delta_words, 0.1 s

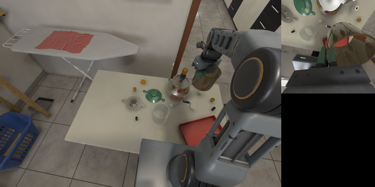R 283 466 428, -1 100 0, 96 1 28, 6. Base. Camera 812, 0 83 56, 100 0 0

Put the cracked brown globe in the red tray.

R right 6 down 30 near 36 cw 16 tipright 1 close 1 B500500500
